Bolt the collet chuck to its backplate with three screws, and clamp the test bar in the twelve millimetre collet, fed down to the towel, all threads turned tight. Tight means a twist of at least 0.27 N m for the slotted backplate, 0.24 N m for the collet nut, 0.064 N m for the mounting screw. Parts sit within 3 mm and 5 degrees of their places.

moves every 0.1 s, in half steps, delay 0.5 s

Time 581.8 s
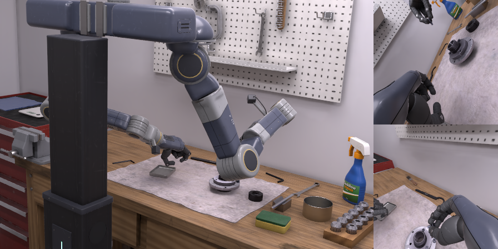C514 R554627659445582516522496598000t515537624i524552625m506553625r490541559l478540553e539610562 L498653678515591539408527472008t517469606i518436607m507456574r490460566l479461559e390601668

R473514498504474477500
R471514499501474476500
R471514499501474476500
R472514496503474475500
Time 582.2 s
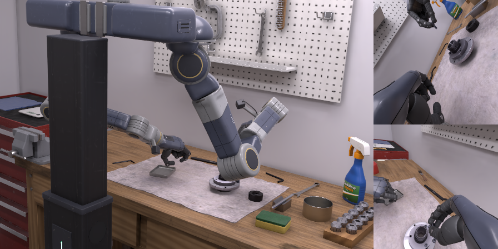C514 R548630659459591508501492600000t515537624i524552625m506553625r490541559l478540553e540610563 L498653678515591539408527472008t517469606i518436607m507456574r490460566l479461559e390601668

R472514496504474477500
R472514496504474477500
R471514497503474475500
R471516499503474475500
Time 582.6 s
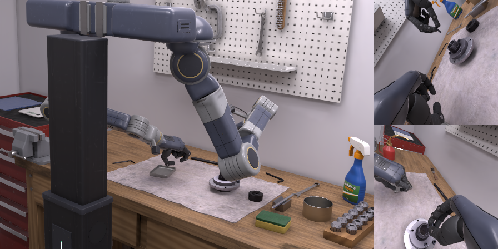C514 R543634659476597503479492597000t515537624i524552625m506553625r490541559l478540553e540609563 L498653678515591539408527472008t517469606i518436607m507456574r490460566l479461559e390601668

R473516498502474478500
R477518496501480482500
R483522496503484486500
R490526497503490490500e496502495
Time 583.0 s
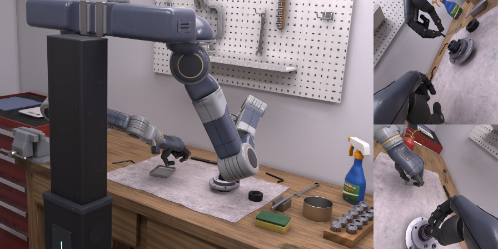C514 R538638659494600502459496591000t515537624i524552625m506553625r490541559l478540553e539610563 L498653678515591539408527472008t517469606i518436607m507456574r490460566l479461559e390601668

R495528498500496496500
R497526499
R498524496
R499518498
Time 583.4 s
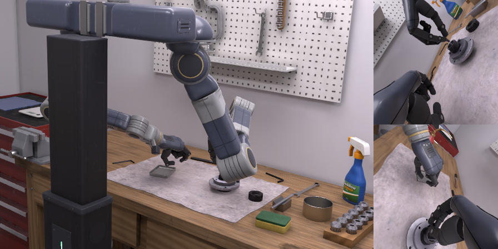C514 R533642659509599504443502582000t515537624i524552625m506553625r490541559l478540553e539610563 L498653678515591539408527472008t517469606i518436607m507456574r490460566l479461559e390601668

R499514498
R499510498
R499504498
hold
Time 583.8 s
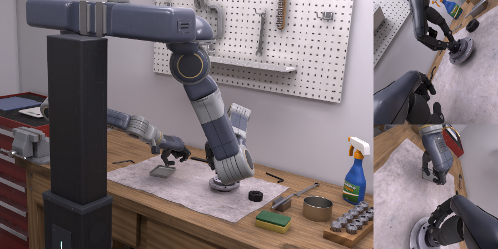C514 R533649658513599505441504580000t515537624i524552625m506553625r490541559l478540553e536611562 L498653678515591539408527472008t517469606i518436607m507456574r490460566l479461559e390601668

R497500499
Rt502506499i498496499m500497499r500501499l501500499
hold
hold
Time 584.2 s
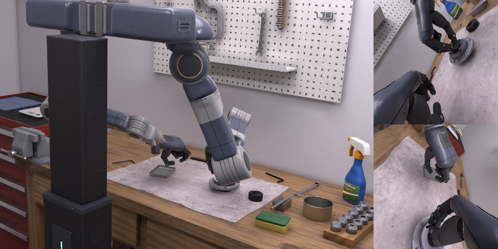C514 R533651658512599505441504580000t515537624i524552625m506553625r490541559l478540553e535612562 L498653678515591539408527472008t517469606i518436607m507456574r490460566l479461559e390601668

hold
R501498497
Rt500506498i499495498
hold
Rt500507498l500501500
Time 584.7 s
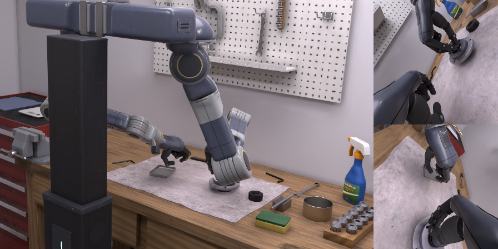C514 R533651659512599505441503580001t516537625i524553626m506553625r490542558l479540553e535612562 L498653678515591539408527472008t517469606i518436607m507456574r490460566l479461559e390601668

R498500496r500500499
hold
L500494500500502500500
L503488503500506500500
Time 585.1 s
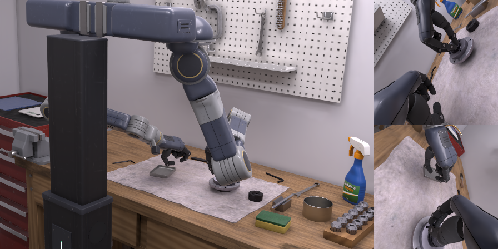C514 R533651658512599505441503580001t516537625i524552625m506553625r490542558l479540553e535612562 L498653678515591539408527472008t517469606i518436607m507456574r490460566l479461559e390601668

L511476506499514498500
L518462512500524496500
L525456518500532496500
L531458524500534494500
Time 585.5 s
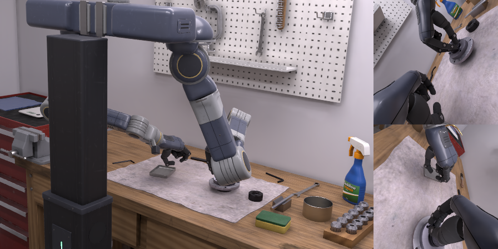C514 R533651658512599505441503580000t515537625i524552625m506553625r490542558l478541552e535612562 L498653678515591539408527472008t517469606i518436607m507456574r490460566l479461559e390601668

L542466528498536494500
L548480532498538494500
L553490535500538494500
L554496536500536494500
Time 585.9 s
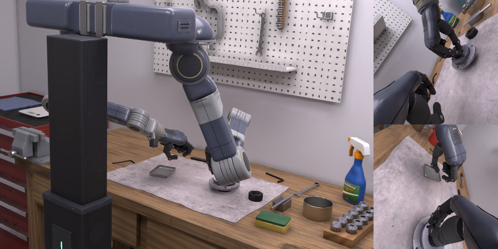C514 R533651658512599505441503580000t515537625i524552625m506553625r490542558l478541552e535612562 L501647680522590537405529485008t517469606i518436607m507456574r490460566l479461559e390596675

L554502536500536494500
R499498498 L550512534500538494500
L542526528498538494500
L533540523498536494500
